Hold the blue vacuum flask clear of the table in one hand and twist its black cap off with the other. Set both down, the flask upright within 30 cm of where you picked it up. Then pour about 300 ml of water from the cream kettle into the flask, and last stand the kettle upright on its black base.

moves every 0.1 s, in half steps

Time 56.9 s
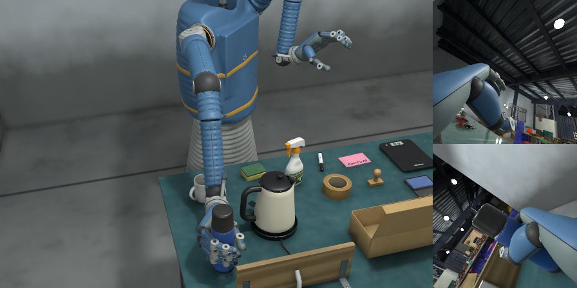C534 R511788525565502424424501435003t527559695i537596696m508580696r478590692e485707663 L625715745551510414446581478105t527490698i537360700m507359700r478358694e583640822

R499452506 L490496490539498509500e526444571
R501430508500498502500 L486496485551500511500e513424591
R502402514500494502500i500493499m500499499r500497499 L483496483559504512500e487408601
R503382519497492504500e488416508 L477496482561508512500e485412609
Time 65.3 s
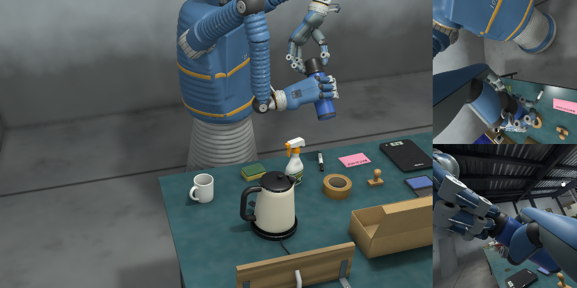C534 R616739713579530554559437450003t527559695i537598697m508579694r479589692e527643706 L598717722522571433582450474068t526474698i537382700m507381700r478382694e627652858

Lt501489498i500506499m500504499r500504500
Lt501478496i500512497m500508498
Lt502469494i500519496m500511497
hold
Lt502469494i500520496m501512497r500503500
hold
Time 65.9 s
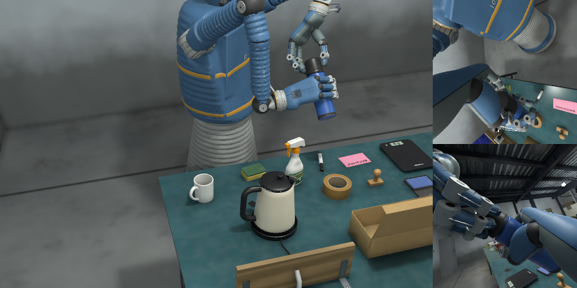C534 R616739713579530554559436450003t527559695i537598697m508579694r479589692e527643706 L599717721522571433582450474064t526471698i537383699m507381699r478387694e627652858

Ri499492499m500499500r500496498
hold
L499496504500498500500
R499494504498500500500t501519494r500499500 L499496504499492506500
R500494502 L497496504495482515500
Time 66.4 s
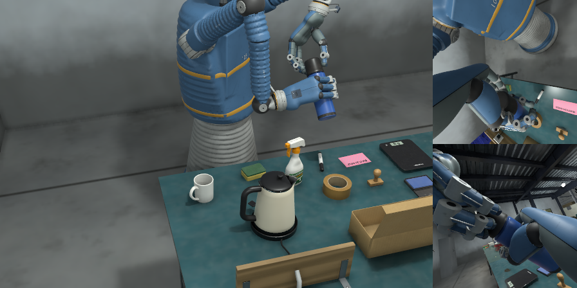C534 R616739713579530554559436450004t527559695i536599698m508579694r479588691e527643706 L599717721522571433584451476064t525471698i538383699m508381699r478389694e627652858

R500494502500502498500 L497496504491472527500
R500494502500504498500 L497496504488462536500e536536537
R500494502501506496500 L497496504484452546500t509469494i498518496
R502494502499508494500 L497494504480442555500t514469494m499514497
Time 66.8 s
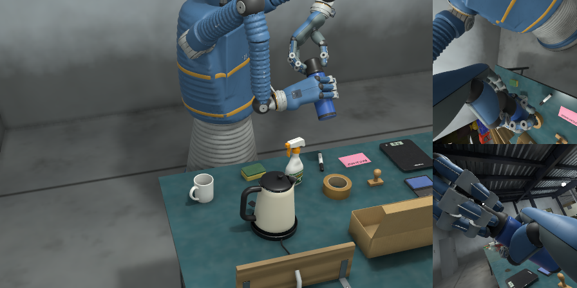C534 R616739713578530554559437450004t526559695i536599698m508579694r479588691e527643706 L598717721523571434593465494063t515470697i539385699m508379700r478389694e632655864

R502494502499510492500i500489497 L497494506477432565500t518469495
R498494502502512490500 L501494506473426573500
R496494499504512490500i500493498m500502501r500497499 L503494507473424573500t517469494
R494492499504514489500 L503492505474424571500
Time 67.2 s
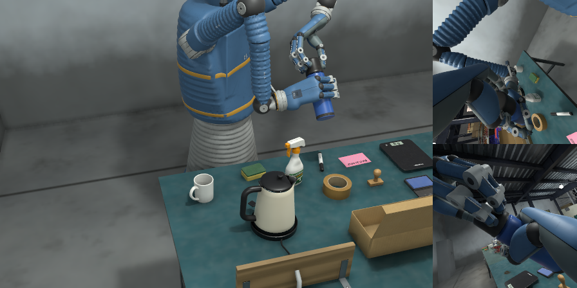C534 R617739713581528552556435448000t527564693i537595697m508580695r478588691e527644705 L597717721521572434592509539063t520470697i538384699m507379700r478389694e636656878

R494492499502514488500 L501492504476428567500t519469494
R494494497502512488500 L499496506477430563500
R494492497502510490500 L499498506479434561500t504471494i498521496
R496494497503508492500 L501498506482434560500t500471494m501511497
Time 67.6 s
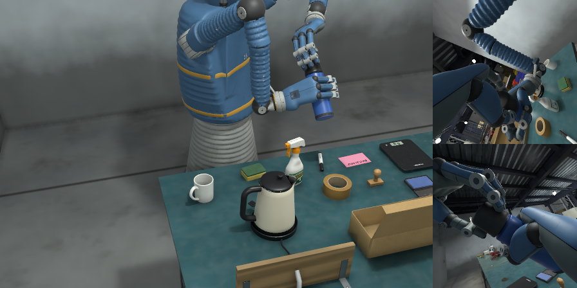C534 R617738712586523546548433444000t527564693i537595697m508580695r478587691e527647703 L596716721520571432558548566063t533470698i537382700m506382700r478389694e627640884

R498494498503506492500 L503496505481430562500e413414453
R500494500503506492500e496528475 L505496505480424568500
R500494500503506492500e489532468 L506494503479416574500t499471494i499521496
R498494500503506492500e482532462 L506494503477412577500
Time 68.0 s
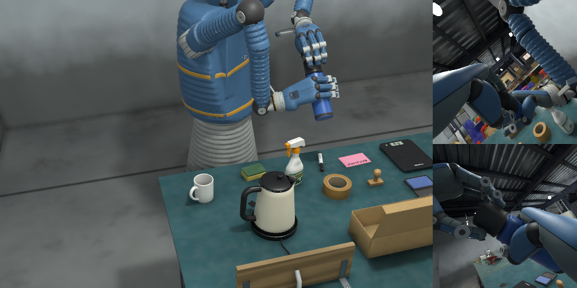C534 R618737711589519542543432441000t527564693i537595697m508580695r478587691e526649700 L596716720519571432498570572063t532470698i537382700m506382700r478389694e614628876

R498494500503506492500t501513497r501497499e480538460 L506494503477412577500
R496494499504506490500 L506494503477412577500t498470494
R498494500504506490500e482540460 L508494503477412577500
R496494501504506490500e480542460 L508494503476410579500
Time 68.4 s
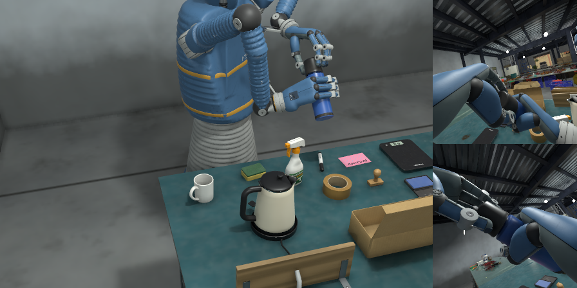C534 R619736711591514539537431439000t526563694i537595697m508581695r479586690e523653695 L597715720519571432433560544063t531470698i537382700m506382700r478389694e605626861

R496494499506506491500e477542457 L507494505474408579500t497470494i499520496
R494494499506506491500e480542462 L505496505474406581500
R494494499506508491500e480544462 L507496505472404582500
R494494497504508490500e480546462 L509496506471402584500
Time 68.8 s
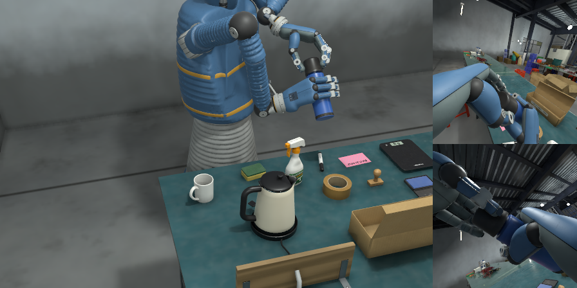C534 R619736710593509535531430436000t526563694i537595697m508581695r479587690e520658689 L597715720519571432402517490063t528471698i537383700m506382700r478389694e603631848

R494494497503508492500e478548464 L509496508473402587500
R494494497503508492500e477544466 L509498508473402587500
R494494497503508492500e479544468 L507498507473402587500
R494494497503508492500e483548471 L507498509473402587500
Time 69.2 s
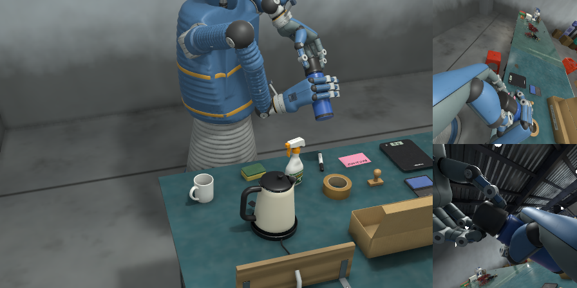C534 R619735710595504530524430433000t527563694i537595697m508581695r479586690e516664684 L598715721520570432430462440063t525471698i537384700m506381700r478389694e606641839

R494492497503506492500e482546473 L505498509473404587500
R494492497501506492500e484544475 L505498509473404587500
R496492497501506492500e484546475 L503500509473406589500
R496492499501506492500e486548477 L503498509471406588500
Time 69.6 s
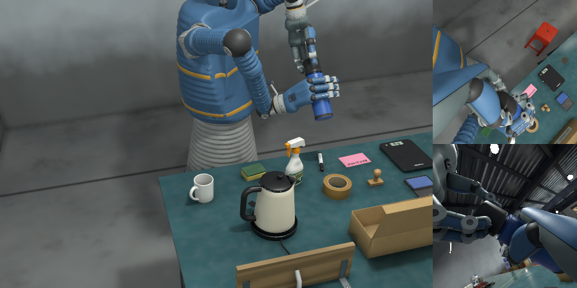C534 R619734709597499526518430430000t527563694i537595697m508581695r479586690e514671680 L598715721522571433491433427063t525471698i537384700m506381700r478389694e614651838

R496494499501506492500e486548477 L503500509470406590500
R496494499501506492500e487548480 L501498508470406590500
R496494499502508490500e491550480 L501496506468406592500e590576578
R496492499502508490500e493550483 L499496506466406592500t506470494m502513497
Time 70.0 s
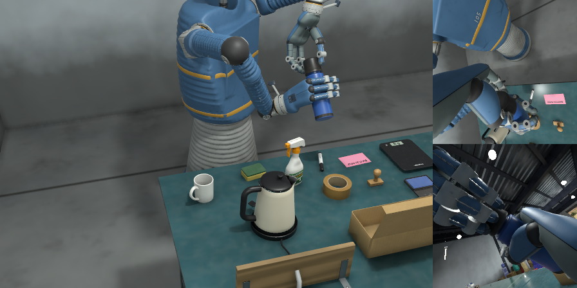C534 R620733708598494520510431429000t527563694i537595697m508581695r479586690e511677676 L598716722523572434571441461063t524471698i537383700m506380699r478389694e628662847

R494494499502508490500e493550483 L501494506466404592500
R494494501501508492500e493548485 L501492506466408590500
R494494501503508492500e494548487 L501490506467412588500
R492494501503506492500r500499500 L501490506471422576500
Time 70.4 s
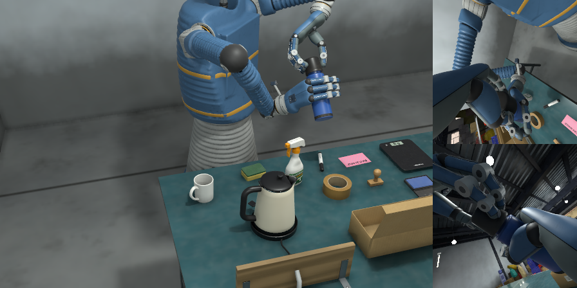C534 R620733707598489515503431427000t527563694i537595697m508581695r479586690e510684673 L597716723523572434597485519063t527470698i537383700m507380700r478389694e641672867

R492494501501504492500e497538491 L501490506475436565500
R492494501501502494500e497532493 L501488506479448553500
R492494499501502494500e495532493 L501490504480454545500
Re497526493 L501490504484462536500
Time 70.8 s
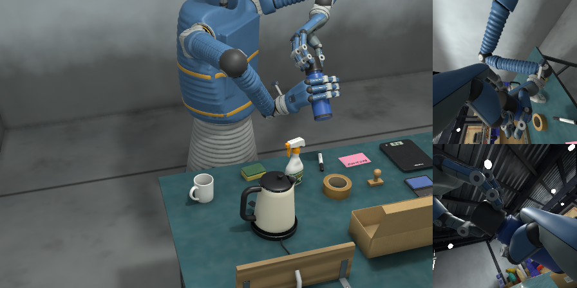C534 R620732706598486511499432426000t527563694i537595697m508581695r479586691e509688672 L597716723522572434585520550063t528470698i537382700m507380700r478389694e644671882

R494496501499500496500 L501492506490476523500
L503490507494488511500t500470494
L503492505497492506500
R496496501500498498500 L504494503495494503500
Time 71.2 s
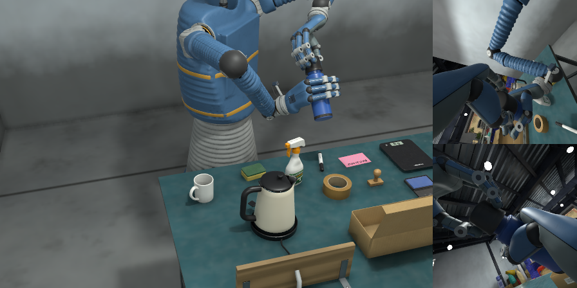C534 R620732706598485511498432427000t527563694i537595697m508581695r479586691e510690672 L597715723521572434578529556063t528470698i538383700m507380700r478389694e642665886

L502494502495492503500
L502494502495492503500
L504492503497492504500
Re499516496 L504492503497492506500
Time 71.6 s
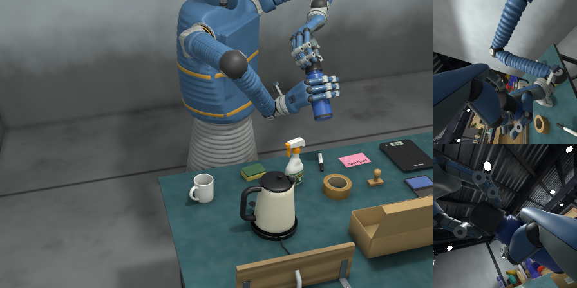C534 R620732706598485511498432426000t526563694i537595697m508581695r479586691e510690672 L596715723521571433575532558063t527470698i538382700m507380700r478389694e640660887

R493498503500500498500 L503494505
L497496506497494504500e505510497
Re499516496 L493498505499494504500e519542493
R496496501 L495498505499494506500e530566493
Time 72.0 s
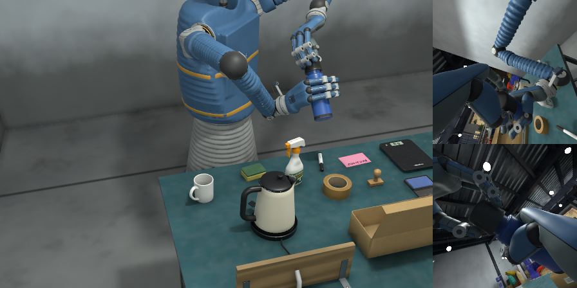C534 R620732706598484510497433426000t527563694i537595697m508581695r479586691e510691672 L596715723521572434572535560063t527470698i538383700m507380700r478389694e640660888

L502496502497492506500e534580494
L504494501495492505500e536592494
L490496498e538616480
Re496512497 L482498497495496503500e538644468
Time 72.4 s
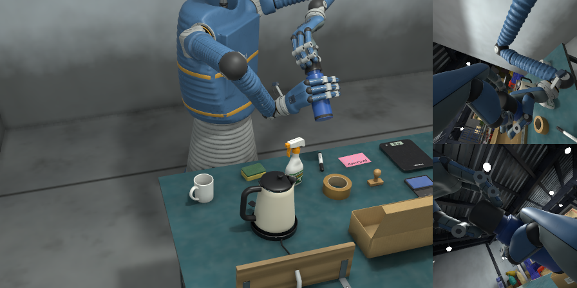C534 R620732706598484510497433426000t527563694i537595697m508581695r479586691e510691672 L595715723521572434568538563063t527470698i537383700m507380700r478389694e646674887

R495496503500500500500 L482496497495496503500e535666463
L500494502495494507500e524678464
R499494504498500500500e500514500 L515490509495490507500e516676468
R501494506 L515492509495492507500e503650470
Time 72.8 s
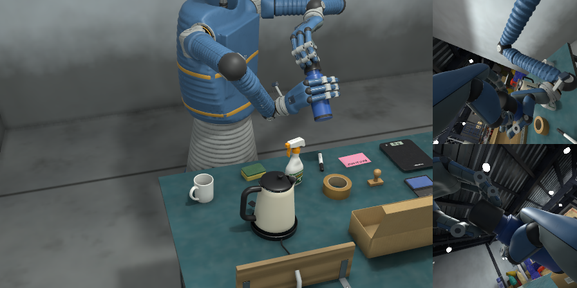C534 R619732706598483510496433426000t527563694i537595697m508581695r479586691e509692671 L595715723521572434564541565063t527470698i537383700m507380700r478389694e650701881

R499494506498502500500 L507494505495492507500e495620469
L504496503495492505500e492596474
R495496503 L504496503495492505500e488588474
L504494503495492503500e485584471
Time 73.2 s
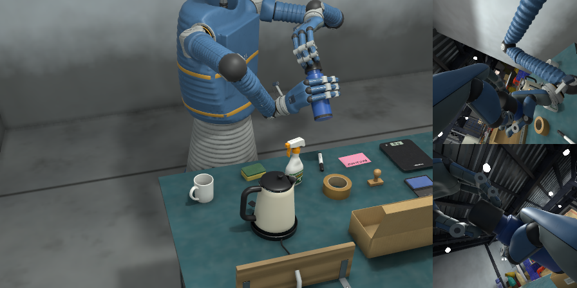C534 R620732706598483509495433426000t527563694i537595697m508581695r479586691e509693671 L596715723521572433560545567063t527470698i537383700m507381700r478389694e649719877

L502494500495492503500e481580466
L500494500495492503500e478578464
L500494502497492504500e476576463
R495496503500500498500 L504494503497492506500e473578467
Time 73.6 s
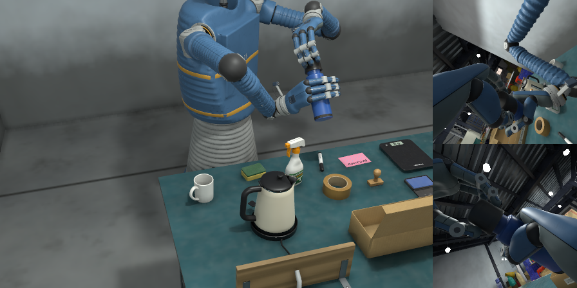C534 R620732706598483509495433426000t527563694i537595697m508581695r479586691e509693671 L596715723521571433555548568063t527470698i537383700m507381700r478389694e646732872

L506494503497492504500e476562472
hold
hold
hold
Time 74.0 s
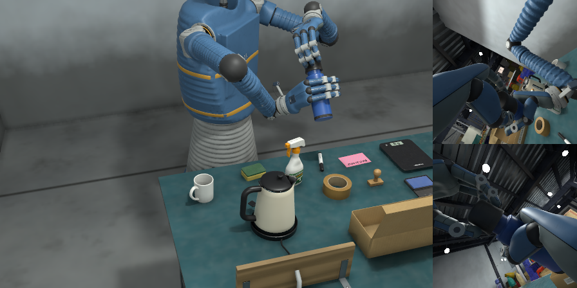C534 R620732706598483508495433426000t527563694i537595697m508581695r479586691e509693671 L596715723521571433552550569063t527470698i538383700m507380700r478389694e643740868

hold
L501490508
L497482516
Rt502514496i500493498 L495468528e502498502
L491456539e499502496
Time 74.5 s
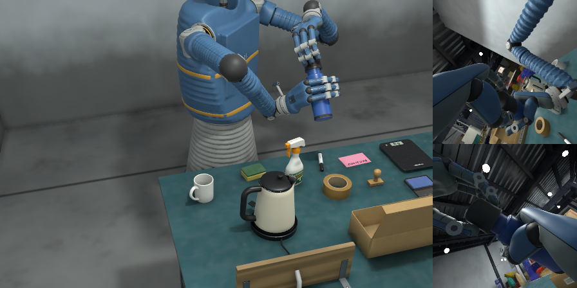C534 R620732706598483508495433426000t527563694i537595697m508581695r479586691e509693671 L596713725521571433552550569063t527470698i538383700m507380700r478389694e643739868

L487444551e494506487
L484438556e493510483
L485440554e492506478
L484450544e492506478
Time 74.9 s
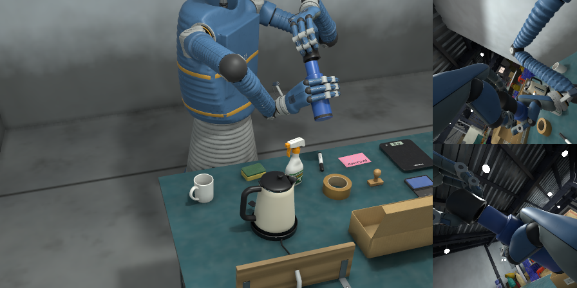C534 R619732706598482508494433426000t527563694i537595696m508581695r479586691e509693671 L594704734521571433552550569063t527471698i537383700m507381700r478389694e642741867

L487468528e493502481
Le496498487
L495492505
Lt500470494
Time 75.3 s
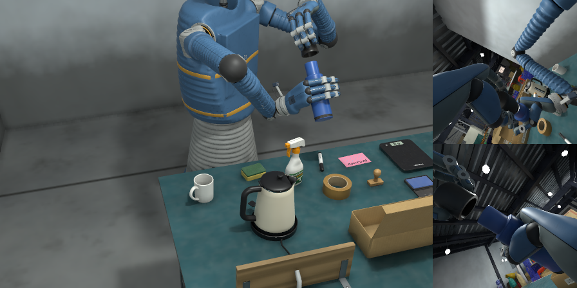C534 R619732706598482509494433426000t527563694i537595696m508581695r479586691e509694671 L592701737522571433552550570063t527471698i537383700m507381700r478389694e642741864

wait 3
L497496504
hold
hold
R493490493e470514487 L497496504
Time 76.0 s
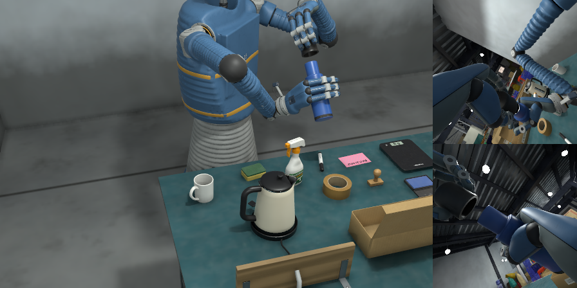C534 R619732706598482509494433426000t527563694i537595696m508581695r479586691e509694671 L592700737522571433552549570063t526471698i537383700m507380700r478389694e642740864

R484484477502502502500e445524478
R466474448504506501500e418512470 L496502497502500500500e494506489
R449464420506508501500 L497510491506500503500e491512484
R435454394508510499500 L497524479513498504500e485512467
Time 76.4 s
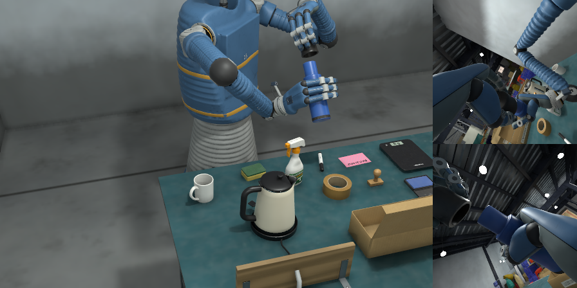C534 R615729698598481506492435424000t527563694i537595696m508581695r479586691e498695667 L592701736522572434552549570063t526470698i537383700m507380700r478389694e641741863

R426450378510512500500 L498536467519498507500e478512452
R421454369513516498500 L496550455525496508500e470510436
R417458366514518498500 L497558447527496509500e465512431
R417466366514520498500 L497562445529494511500t502470494m502514496e463510431
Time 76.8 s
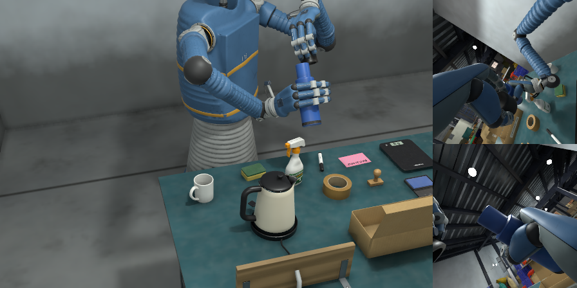C534 R602721675598480497486441421000t527563694i537595696m508581695r479586691e473691663 L592710729519581445549542577063t526471698i537383700m507380700r478389694e637742853

R415472366516522499500 L499564445529494511500e463502431
R413476365517524497500 L499564445531494511500e463500433
R414480364517524497500 L499566445529494509500e466490437
R414480364517524497500 L497566445529494509500e466488439
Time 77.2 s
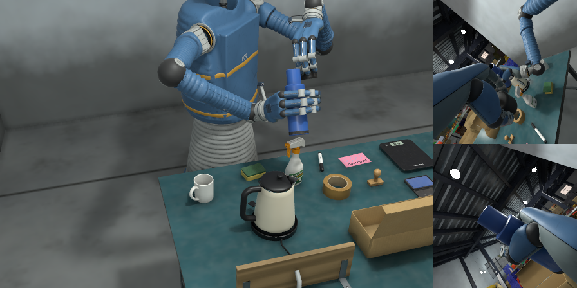C534 R588718651597480484476449417000t527563694i537595696m508581695r479586691e449694664 L591722720513591462544529585063t526471698i538383700m507380700r478389694e631742842

R414480364519524497500 L498566443529494509500
R414480364519524497500 L498564443529494511500
R414482364519524497500 L498566443529494511500
R414484364518526499500 L500566443527494511500
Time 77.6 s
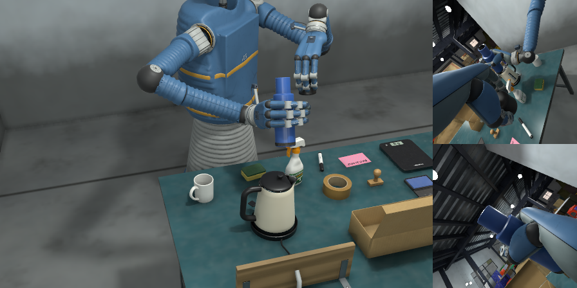C534 R573716626593480470464459416000t527563694i537595696m508581695r479586691e428703669 L591735710508598481540515590063t526471698i537383700m507380700r478389694e625738832

R411488365518526499500 L500568443525494508500
R409490365520526499500 L499568447523496508500
R409492365521526497500 L498570451521496508500t503470494e469466456
R411492365521526497500 L501570460515496507500e475476467
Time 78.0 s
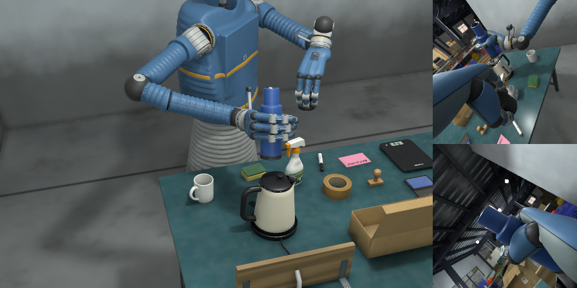C534 R559715601588483456453470417000t527563694i537595696m508581695r479586691e415715675 L590748701502600498538501592063t526471698i537383700m507380700r478389694e619733823

R411492365521526497500t501512497r500498499 L501572468510494504500
R413492365520526499500 L501574480
R411492365520526499500 L500576486498498500500
R411496367518526499500 L502578490
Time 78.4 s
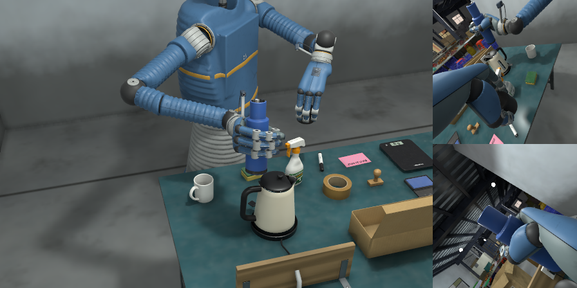C534 R544716576581487443442481421000t527563694i537595696m508581695r479586690e410720678 L590761696500600504536496593063t527471698i537383700m508381700r478389694e616733820

R413504369519526497500 L502578490
R416518372518524499500 L499580492
R418534376516522499500 L499580492
R417552380516520501500 L499578492
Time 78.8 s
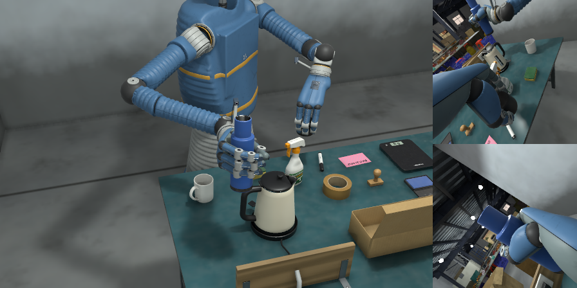C534 R529720553574492433433490427000t527563694i537595696m508581695r479586690e412719677 L590775694500600503536497593063t527471698i537383700m508381700r478389694e615741822

R416566386514520500500 L499578494
R420574389514518500500 L499576492
R421580393512518502500 L499576494e473536491
R429582403512516502500 L499576492e469536489
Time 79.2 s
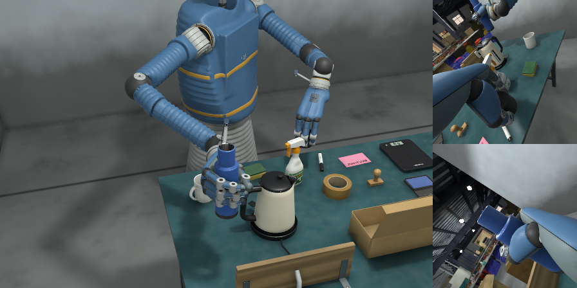C534 R515734532568495427427496432000t527563694i537595696m508581695r479586690e418711673 L590789692500600503537497593063t527471698i537383700m508381700r478389694e613747822

R437588416512514502500 L497574493
R456596440512512502500 L499570496
R470604462e643462458 L500564498
R487612484e659476460 L500554500
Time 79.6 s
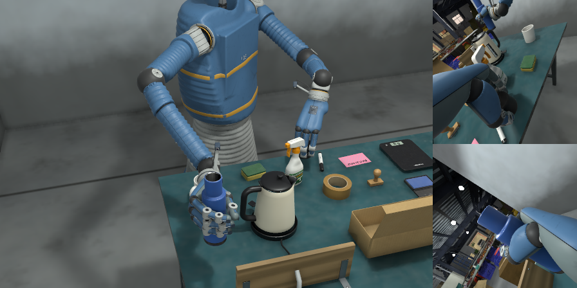C534 R505752519565497424424499435000t527563694i537595696m508581695r479586690e433703667 L590802690500600503537497593063t527471698i537383700m508381700r478389694e609753823

R497616495505508505500e679494464 L500544500
R502612500e669524472 L498530502
R506608503e641554482 L498516502
R505594505e609568492 L497506504
